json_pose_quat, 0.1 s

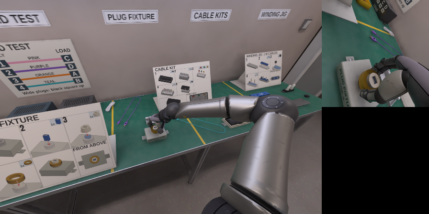R 505 -215 858, 0 0 -100, 93 36 0, 39, tips 13 14 105, 20 65 105, 5 65 105, -8 34 52. Base. Camera 125 -43 1357, 67 -37 -64, -48 -88 0
{"arm": {"position": [0.505, -0.215, 0.858], "rotation": [0.001, -0.565, -0.825, -0.002], "gripper": 0.039, "thumb": [0.013, 0.014, 0.105], "index": [0.020, 0.065, 0.105], "middle": [0.005, 0.065, 0.105], "ring": [-0.008, 0.034, 0.052]}, "base": [0.000, 0.000, 0.000]}

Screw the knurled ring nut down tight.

{"arm": {"position": [0.505, -0.214, 0.857], "rotation": [0.000, -0.718, -0.696, 0.002], "gripper": 0.024, "thumb": [0.014, 0.033, 0.101], "index": [0.019, 0.056, 0.104], "middle": [0.005, 0.056, 0.103], "ring": [-0.008, 0.034, 0.050]}}
